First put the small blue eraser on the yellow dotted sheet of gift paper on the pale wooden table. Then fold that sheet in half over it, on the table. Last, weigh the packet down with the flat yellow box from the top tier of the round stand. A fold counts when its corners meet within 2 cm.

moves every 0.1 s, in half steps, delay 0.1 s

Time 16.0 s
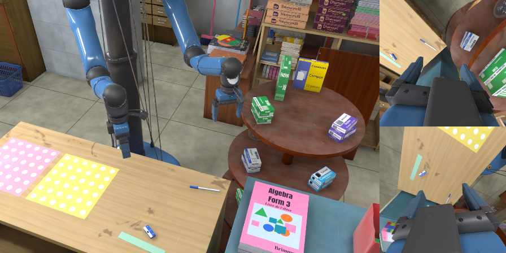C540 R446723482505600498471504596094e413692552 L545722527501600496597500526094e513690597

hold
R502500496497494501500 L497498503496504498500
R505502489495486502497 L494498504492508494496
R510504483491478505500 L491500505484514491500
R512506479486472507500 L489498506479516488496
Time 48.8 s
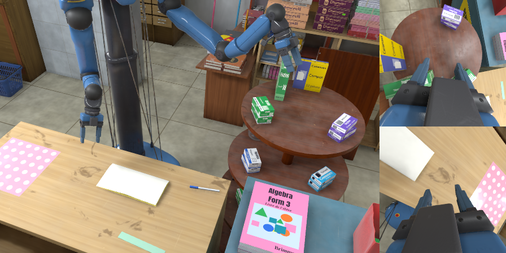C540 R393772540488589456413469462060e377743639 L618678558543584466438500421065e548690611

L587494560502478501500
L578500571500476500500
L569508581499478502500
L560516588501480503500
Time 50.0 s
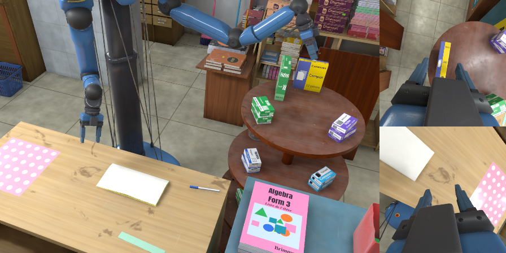C540 R393772540488589456413469462060e377743639 L648684596548587484468500405069e562682630

L499522497500498500491
L499546497500498500483
L498550495
L498540495
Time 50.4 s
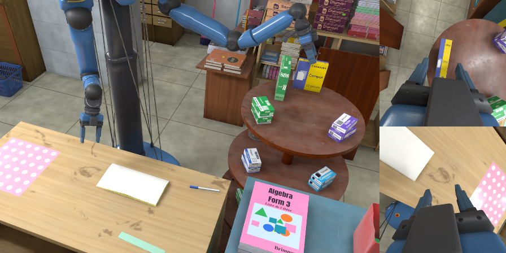C540 R393772540488589456413469462060e377743639 L648691596548587485469500405069e561686630

L499524497
hold
hold
L497498501500500500460
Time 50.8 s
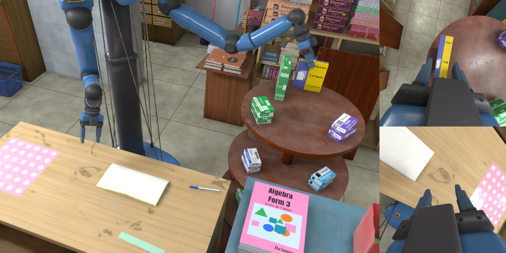C540 R393772540488589456413469462060e377743639 L648695595548587485469500405052e559690630

L498498499500500500460
L500500500500500500462
hold
L500496500
L500480500
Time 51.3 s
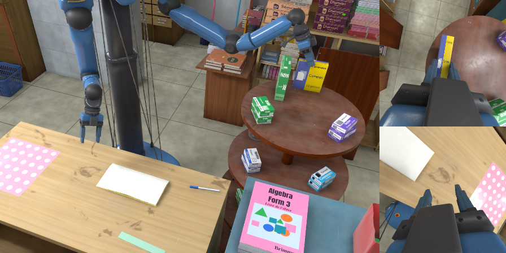C540 R393772540488589456413469462060e377743639 L648695595548587485469500405029e559690630

L500462500
L500458500
L497464501
L497476501
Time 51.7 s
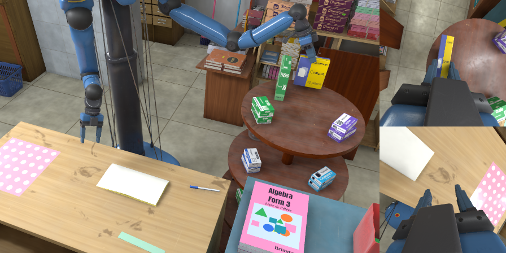C540 R394772540488589456413469462060e377743639 L648690595548587485469500405029e560685630

hold
hold
hold
L496474485498504499500
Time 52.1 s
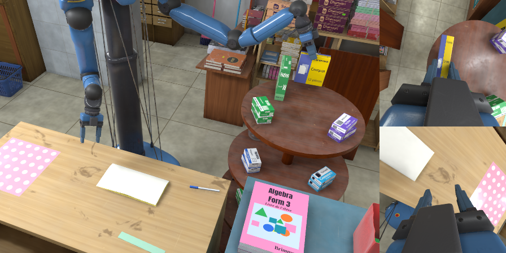C540 R393772540488589456413469462060e377743639 L648687595548587485469500405029e561684629

L490446467497510497500
L483422453498514495500
L479412445498516495500
L471408441496518494500
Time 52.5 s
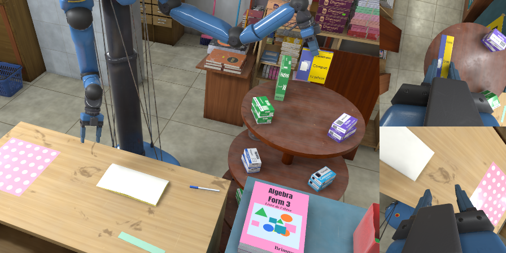C540 R394771540488589456413469462060e377743639 L646677589548585481463500407029e562677626

L463414440496518494500
L448428440498520495500
L433444440497522492500
L426464445490520483500
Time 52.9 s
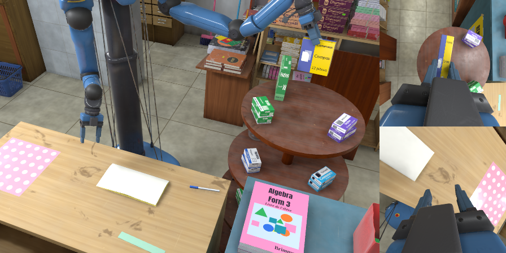C540 R393772540488589456413469462060e377743639 L637658576548583472450500413029e560667619

L424482454486518476500
L416498458484518476500
L407506459484520478500
L400510458484520482500
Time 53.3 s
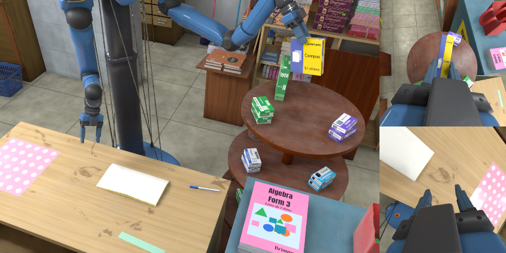C540 R393772540488589456413469462060e377743639 L622653566554573459439501421029e553680613

L398510459485520485500
L396512458488520488500
L396512458490520489500
L396512458491520492500
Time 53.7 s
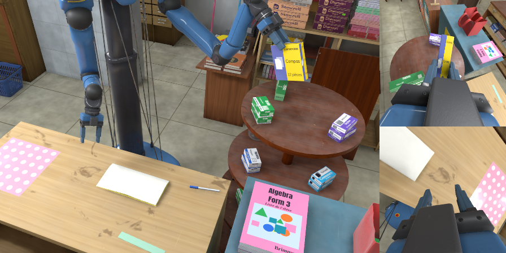C540 R393772540488589456413469462060e377743639 L597656556556559441427501432029e543696609

L395514460492520494500
L395514460492522494500
L395514460493522497500
L394520462495520498500
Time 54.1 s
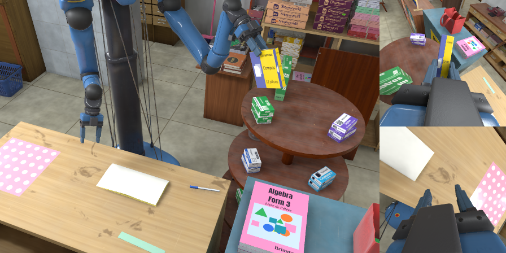C540 R393772540488589456413469462060e377743639 L574659547549551429417502444029e531705605

L396524463496520498500
L398530464500522500500
L399536466504522502500
L401542467505520502500
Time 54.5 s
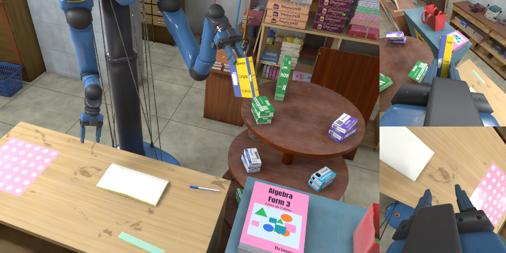C540 R393772540488589456413469462060e377743639 L553663539539549422410502456029e518712603

L403546468507520503500
L404552471509520504500
L407558474511520505500
L410562476515520505500
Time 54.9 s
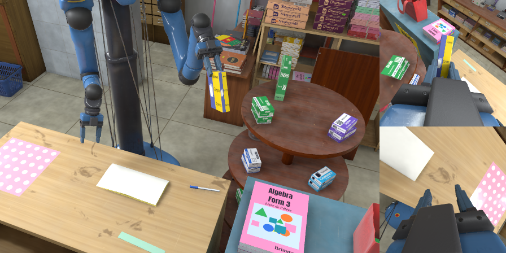C540 R393772540488589456413469462060e377743639 L528675531523555420404502473029e505719603

L412566477518520504500
L416572478519518502500
L417572479519518502500
L417572481521520503500
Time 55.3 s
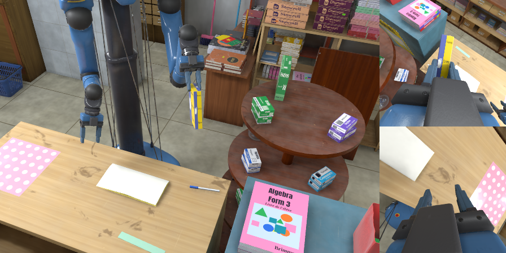C540 R393772540488589456413469462060e377743639 L508690526511565425401502488029e495723605

L417572481523520503500
L417572481523518502500
L416572483524518500500
L418572483522520499500
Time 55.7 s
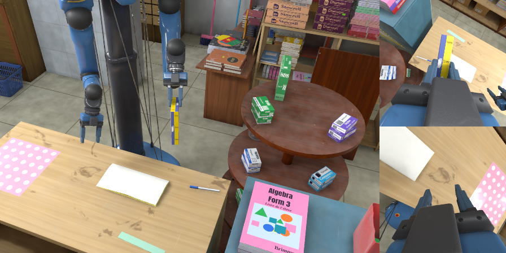C540 R393772540488589456413469462060e377743639 L490707522499578437400501502029e486725606

L419570482520520500500
L419568480511518500500
L420568478504518502500
L417568479502518501500
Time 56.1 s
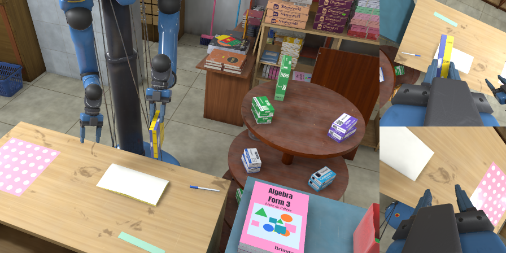C540 R393772540488589456413469462060e377743639 L471723517492586450401501517029e479726606

L419568480500518500500
L424572480498518499500
L430578480499516502500
L446584485499512502500
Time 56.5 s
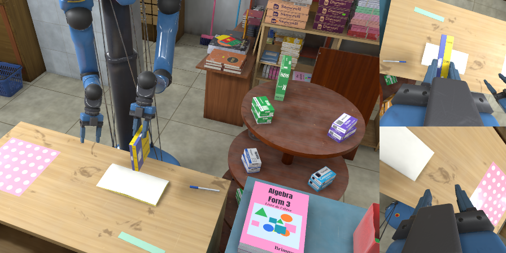C540 R393772540488589456413469462060e377743639 L455737513486587452404501529029e473728610

L463586490500508500500
L482572496500506500500
L496550498
L503526499
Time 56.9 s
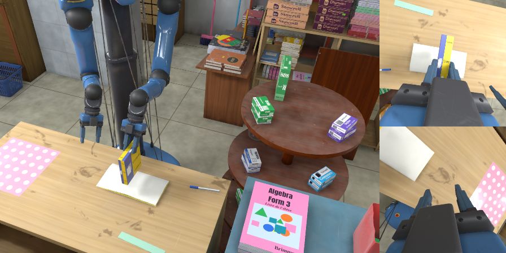C540 R393772540488589456413469462060e377743639 L444758510481587454407500538029e471730612

hold
hold
hold
hold
hold
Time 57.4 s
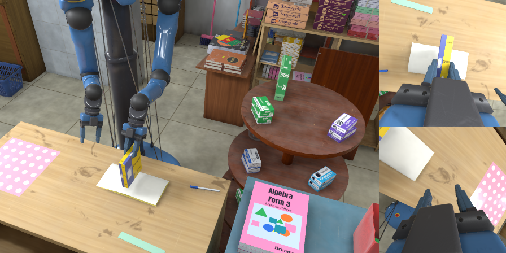C540 R393772540488589456413469462060e377743639 L444762510481587454407500538029e471730613

L500496500
hold
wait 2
L500510500
L500520500
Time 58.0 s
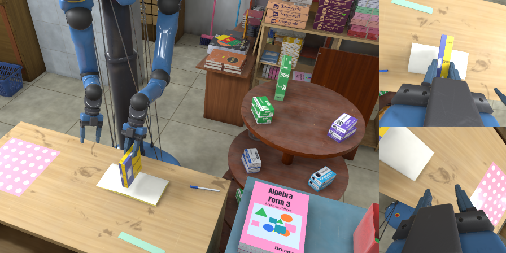C540 R393772540488589456413469462060e377743639 L444761510481587454407500538029e471730613

L502524501
L502522501500498500500
L500522500
L500520500
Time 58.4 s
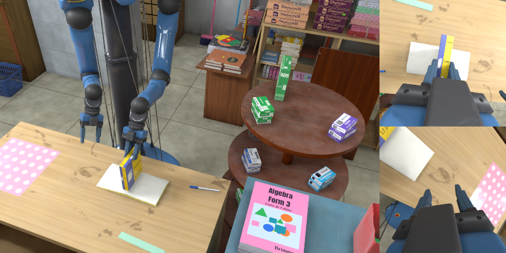C540 R393772540488589456413469462060e377743639 L444767510481587454407500537029e471731614

hold
L500502500
hold
hold
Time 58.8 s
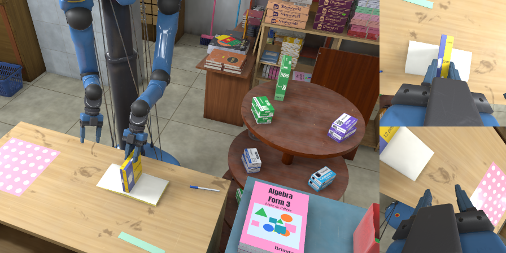C540 R393772540488589456413469462060e377743639 L444770509482587454407500537029e471731614

hold
L500498500499500502531
hold
hold
L501500503
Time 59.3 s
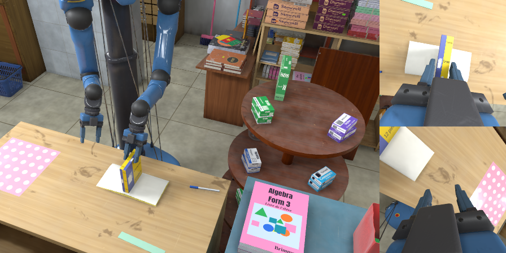C540 R393772540488589456413469462060e377743639 L444769509481586453407499537038e471731614

hold
hold
hold
L500480500
L500450500
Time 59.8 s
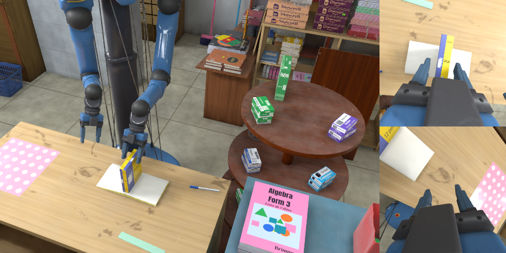C540 R393772540488589456413469462060e377743639 L444769510481586453407499537060e472731614

L509426504
L523412508
L549418517
L575440529
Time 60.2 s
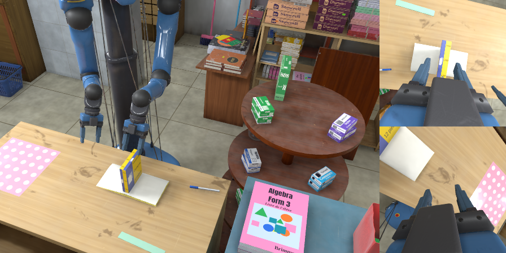C540 R393772540488589456413469462060e377743639 L447754510481586453407499537060e472730612

L589456535501500498500
L590460533
L576468527
L554478522
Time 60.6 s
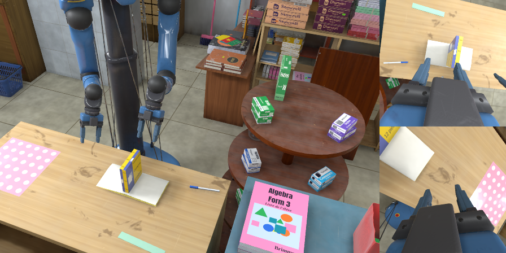C540 R393772540488589456413469462060e377743639 L465743517481586453407500537060e479731614

L531488514
hold
hold
L501500498
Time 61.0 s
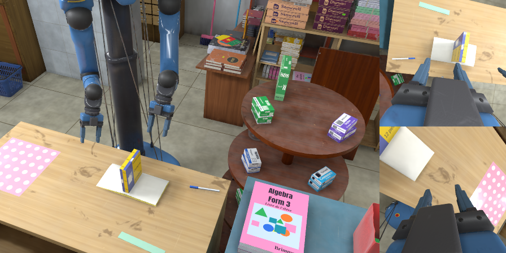C540 R393772540488589456413469462060e377743639 L473740520481586453407500537060e482732615

hold
hold
hold
hold
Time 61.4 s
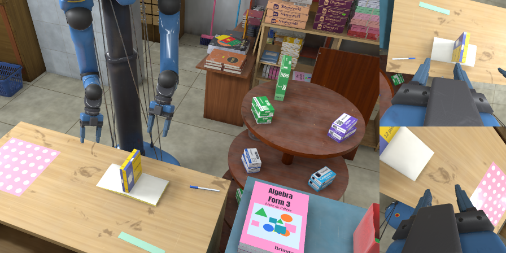C540 R393772540488589456413469462060e377743639 L473740520481587453407500537060e482732614

hold
hold
hold
hold
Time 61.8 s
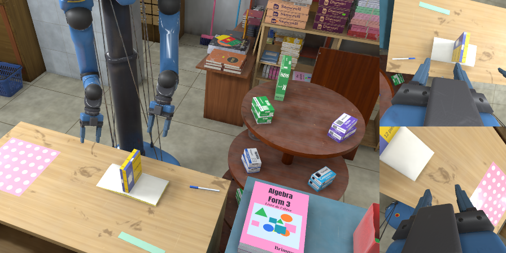C540 R393772540488589456413469462060e377743639 L473740520482587453407500537060e482732614

hold
hold
hold
hold
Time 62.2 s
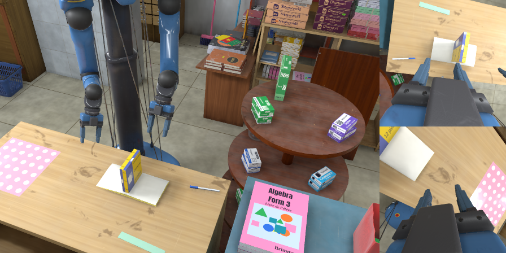C540 R393772540488589456413469462060e377743639 L473740520482587453407500537060e482732614

done
